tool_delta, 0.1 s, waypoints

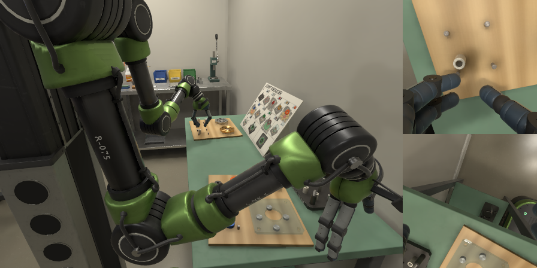R 279 343 307, 17 98 0, -84 15 -51, 126, tips 0 -75 146, 12 74 147, -12 74 147. L -11 437 1116, 0 100 0, 99 -1 -17, 20, tips 0 19 146, 12 -18 146, -12 -18 146. Base. Camera 515, -1 41 91, 100 3 0

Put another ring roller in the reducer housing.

R500500500500500498500t500500500i500500500m500500500 L516484500500500498499i500500500m500500500 B500500500
